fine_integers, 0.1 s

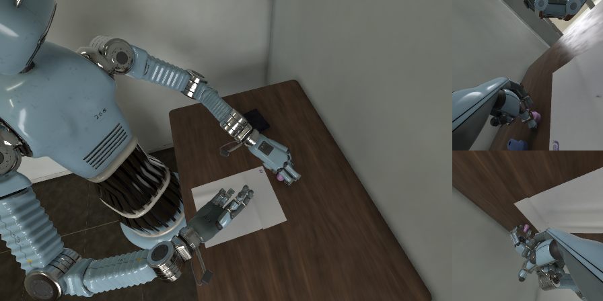R 555 68 928, 30 74 61, 2 63 -78, 37, tips 16 62 127, 26 115 127, 7 116 127, -9 63 71, -21 61 63. L 602 243 780, 16 16 -97, -97 18 -13, 37, tips 16 -63 127, 25 -116 127, 6 -116 127, -9 -64 71, -21 -61 62. Camera 682 -129 1523, -34 42 -84, 86 51 -9
55510,6760,92843,-8771,2718,-1526,3679,1623,6240,12710,2559,11540,12735,679,11597,12718,-925,6321,7147,-2067,6059,6328,60215,24287,77997,-18699,22277,290,3660,1584,-6261,12734,2538,-11558,12721,629,-11583,12681,-935,-6356,7097,-2056,-6087,6192

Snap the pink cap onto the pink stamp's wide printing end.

55521,6763,92844,-8770,2719,-1524,3728,1593,6281,12677,2589,11528,12749,673,11649,12696,-936,6329,7175,-2003,5998,6268,60134,24293,79291,-18701,22274,290,3635,1654,-6332,12765,2540,-11535,12718,630,-11580,12688,-934,-6343,7158,-2000,-6102,6189
